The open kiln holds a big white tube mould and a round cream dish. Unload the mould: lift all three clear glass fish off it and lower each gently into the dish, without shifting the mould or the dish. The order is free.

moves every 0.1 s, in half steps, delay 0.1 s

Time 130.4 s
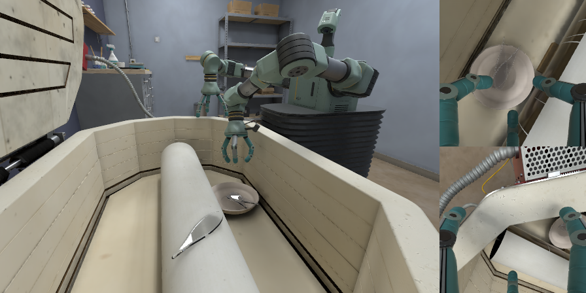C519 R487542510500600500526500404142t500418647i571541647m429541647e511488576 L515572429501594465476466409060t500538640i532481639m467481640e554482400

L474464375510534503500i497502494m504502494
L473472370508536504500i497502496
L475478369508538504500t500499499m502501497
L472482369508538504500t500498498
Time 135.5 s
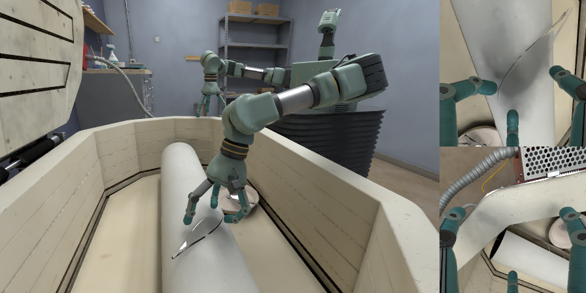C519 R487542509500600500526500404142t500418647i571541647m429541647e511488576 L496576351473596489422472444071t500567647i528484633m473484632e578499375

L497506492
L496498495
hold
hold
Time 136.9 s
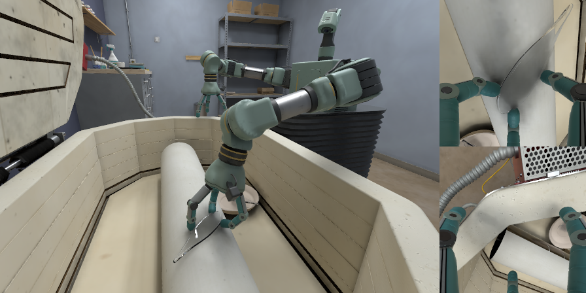C519 R487542509500600500526500404142t500418647i571541647m429541647e511488576 L495577350473596488422471444052t500550647i524487631m477490631e577500375

Lt500496500m509500497
Li489504495
hold
Lm510499497
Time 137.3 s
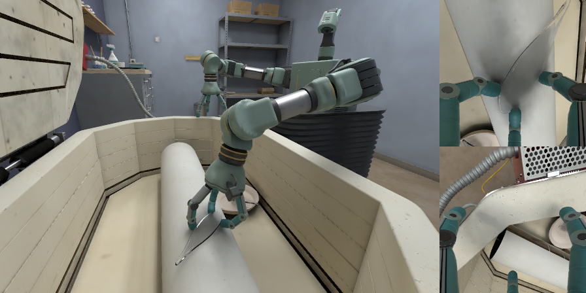C519 R487542509500600500526500404142t500418647i571541647m429541647e511488576 L495577350473596488422471444051t500550647i524488631m477491631e577500375

hold
Lt500494499i488505494m511499496
L502490503t500493499i487505494m512500495
L502480503
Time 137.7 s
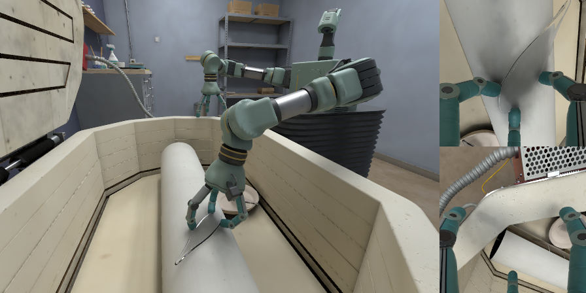C519 R487542509500600500526500404142t500418647i571541647m429541647e511488576 L495577350473596488422471444051t500549647i524487631m478490631e577500375

L504464505
L506450508i486506493m512500495
L508438521499494498500m512499495
L511434539499488496500e507450502
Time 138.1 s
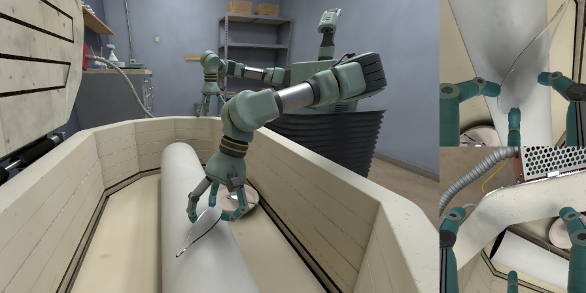C519 R487542509500600500526500404142t500418647i571541647m429541647e511488576 L496570351473596488422472444050t500548647i524487632m478490631e578496374

L516446568499478496500m513499495e504442505
L520466595498470494500i486505493e497448510
L523488618498462491500
L524502629497458490500t500496500i487505494
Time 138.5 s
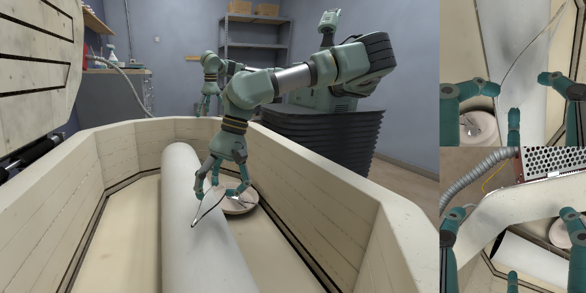C519 R487542509500600500526500404142t500418647i571541647m429541647e511488576 L498564362478596484429473434050t500548646i524487632m478490631e580488375

L524508634496456491500m513499495
L524508634494456492500i486506493
L526510635492456493500
L526510635492454493500m512499495
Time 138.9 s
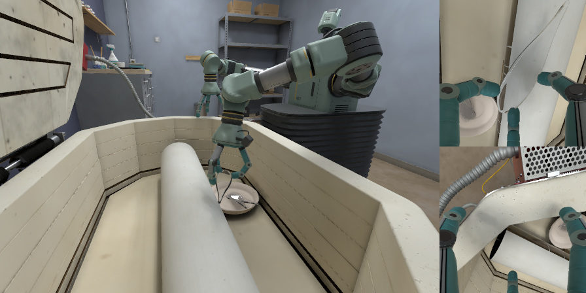C519 R487542509500600500526500404142t500418647i571541647m429541647e511488576 L503566387489597476450474418050t500548647i524487632m479489631e572482381

L526512635491454494500i486505493
L524516634489456496500m513498495
L523524632490458497500t500497499
L523536628489458498500
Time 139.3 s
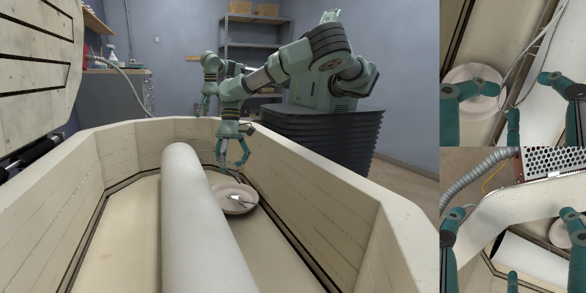C519 R487542510500600500526500404142t500418647i571541647m429541647e511488576 L507569410499595469472470409050t500548647i524486632m479489631e560481393

L524554619489460498500
L522570611489464498500m512499496
L519582593492470499500
L516588575492476499500
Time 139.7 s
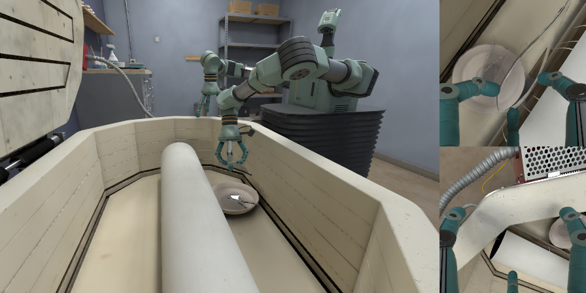C519 R487542510500600500526500404142t500418647i571541647m429541647e511488576 L511580429507593463492464407051t500548646i524486632m479488631e549489407

L511582554493482500500i485505492
L509572538496488501500
L506554525498492501500m513499495
L505538516498496501500
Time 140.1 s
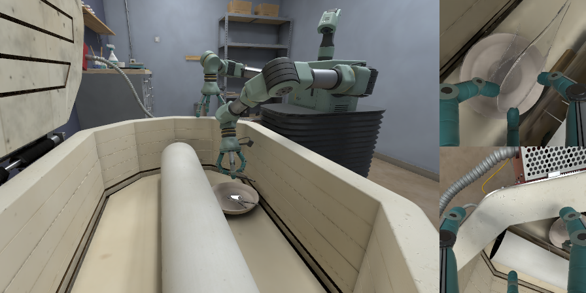C519 R487542510500600500526500404142t500418647i571541647m429541647e511488576 L512592437511591461500461408051t500548646i524486632m479488632e544498414

Li485505493
L502506503
hold
Lt500498500
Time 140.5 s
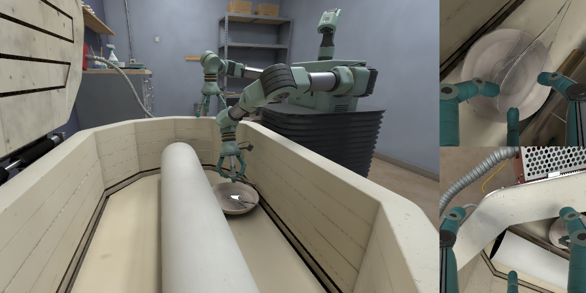C519 R487542510500600500526500404142t500418647i571541647m429541647e511488576 L513596438511591461501460408051t500548646i524486632m479488632e543503416

hold
L501496502500498500500
hold
hold
L500506500i485505492
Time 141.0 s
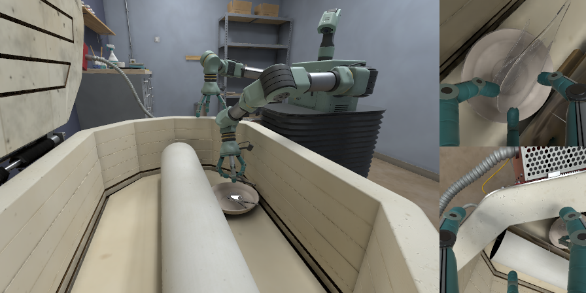C519 R487542510500600500526500404142t500418647i571541647m429541647e511488576 L513596438511591461502460408051t500548647i524486632m479488632e543503416

L499518498501500502500e498512507
L496532498502500503500
L496542498504500505500
L496548498502500506500
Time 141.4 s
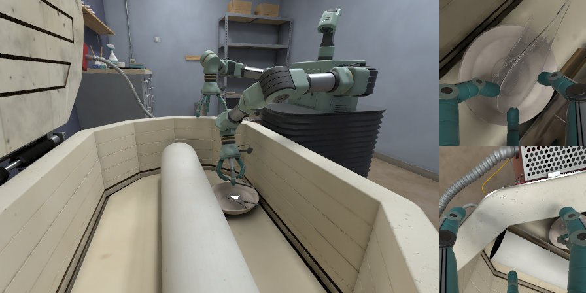C519 R487542510500600500526500404142t500418647i571541647m429541647e511488576 L512601438510592462503461408051t500548647i524486632m479488632e543506417

L496548498
L497542500501500504500
L500536500
L500528500t501498500
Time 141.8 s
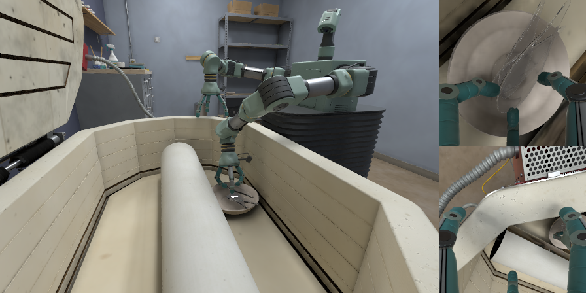C519 R487542510500600500526500404142t500418647i571541647m429541647e511488576 L511609438508592462503462408051t500548647i524486632m479488632e543512418

L502524499t501498500
L500518500t501498500m513500495
L503512500i484504492
L501506502
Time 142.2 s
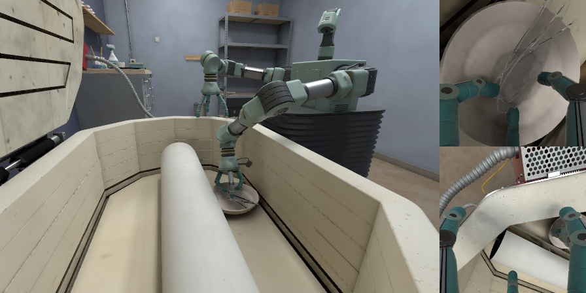C519 R487542510500600500526500404142t500418647i571541647m429541647e511488576 L511613438508592462504462408051t500548647i524486632m479488632e543515418

Lt501498499
L500498500t501497499i486506493m511499495
Lt501497499
Lt501497500
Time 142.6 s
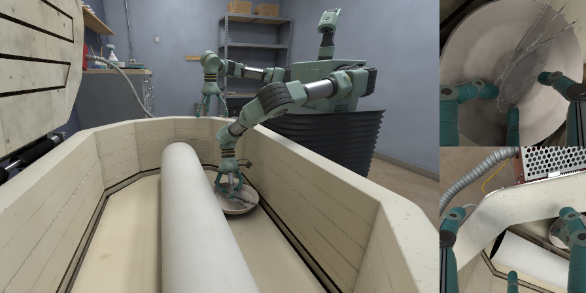C519 R487542510500600500526500404142t500418647i571541647m429541647e511488576 L511614438508592462504462408050t500548646i522484631m480489631e543516419

Lt501497500
Lt501497500i487507494
hold
L503498498t501497499i487508493
Lt501497499
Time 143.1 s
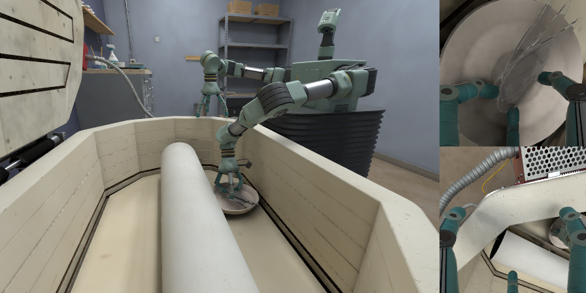C519 R487542510500600500526500404142t500418647i571541647m429541647e511488576 L511614438508592463504462407050t500549647i523484631m480489631e543516418

Lt501496499
Lt501496500
Lt501496500i487507494
Lt501496500m510498496
Lt501496500
Lt501500500i491505496m506498498
Lt501503500i494504498m504498499
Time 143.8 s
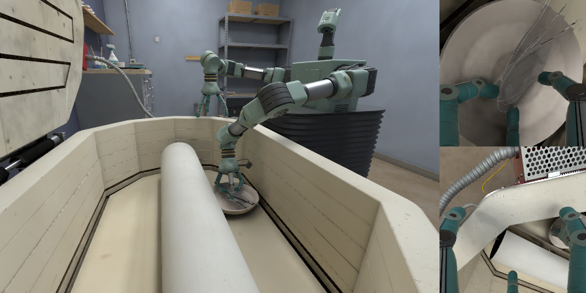C519 R487542510500600500526500404142t500418647i571541647m429541647e511488576 L511614438508592462504462408050t500549647i523485631m480489631e543516418

Lt501505500i496503499m502497500
Lt500506500i497502499m501497500
Lt500505500i498501499m500497500
Lt500504500m499498500
